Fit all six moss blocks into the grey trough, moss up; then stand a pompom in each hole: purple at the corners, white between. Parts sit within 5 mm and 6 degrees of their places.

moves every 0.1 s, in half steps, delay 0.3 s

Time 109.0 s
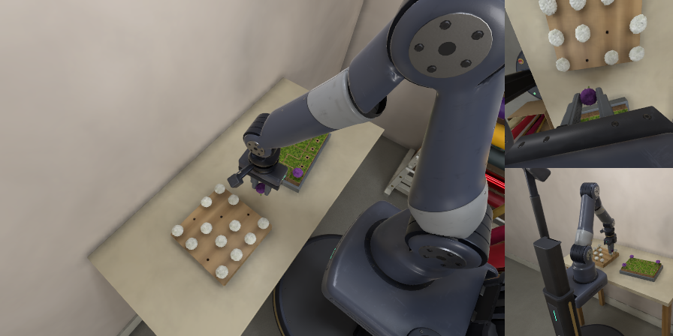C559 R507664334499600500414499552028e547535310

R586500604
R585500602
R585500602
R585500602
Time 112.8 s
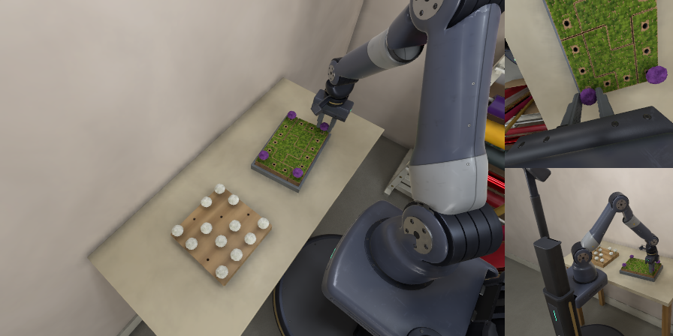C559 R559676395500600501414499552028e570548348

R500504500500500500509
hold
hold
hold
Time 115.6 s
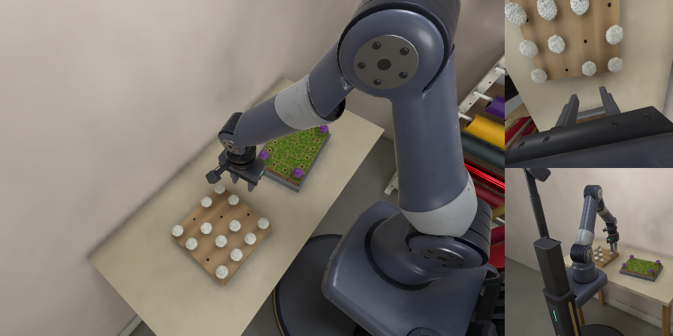C559 R490669335500600501414499552041e535542312

R499510498499500503500
R502504499
hold
hold
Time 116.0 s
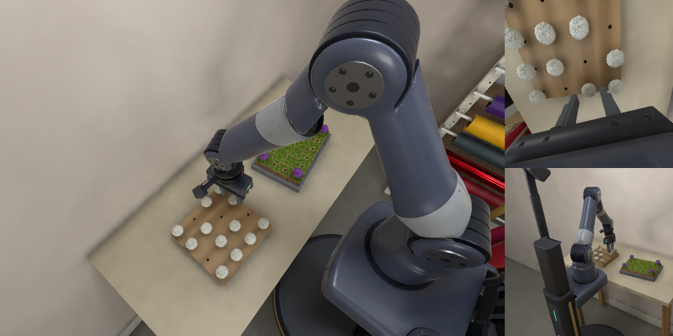C559 R484674330500600501414499552041e529546310

hold
hold
R503500501
R503498503
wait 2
R502500499
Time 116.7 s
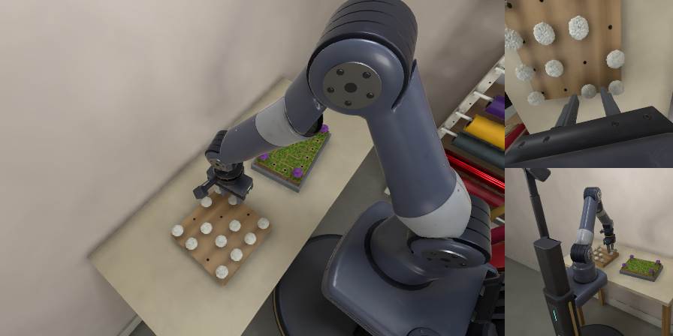C559 R484675330499600500414499552041e529547311

hold
R502504499
R502514499
R503524501
R503528501
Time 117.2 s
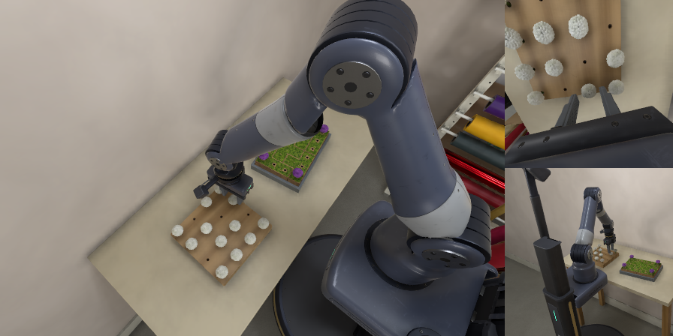C559 R484675330499600500414499552041e529547311

R502524499
R502512499
R502504499
hold
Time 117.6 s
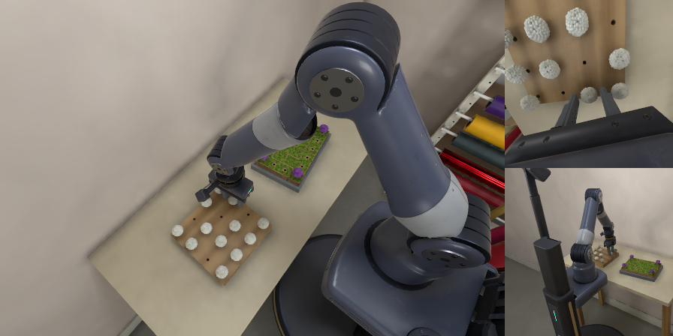C559 R484681330499600500414499552041e526549312

hold
R503498501500500500478
hold
hold
hold
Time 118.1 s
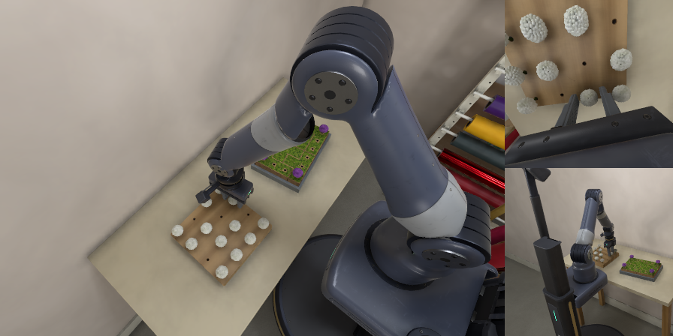C559 R484682330499600500414499552041e525551312

hold
hold
R502486499
R502468499
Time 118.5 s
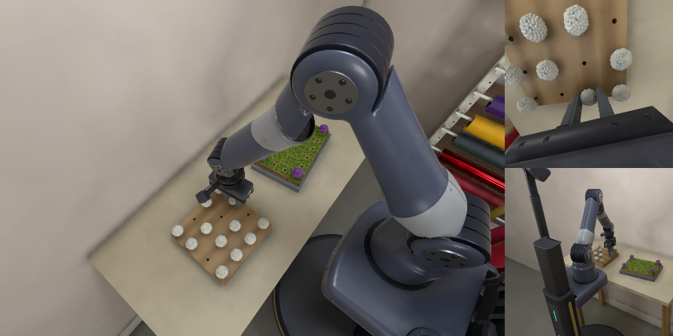C559 R484682330499600500414499552028e525551312

R503444501
R507428508
R519428527
R532440552
R548460578
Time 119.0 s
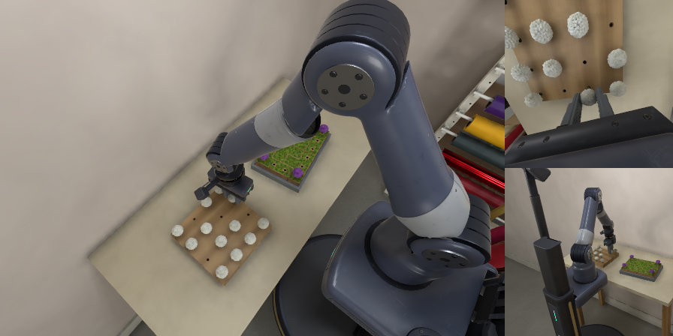C559 R484675330499600501414499552028e529546311

R559482593
R564492602
R564498602
R563504600
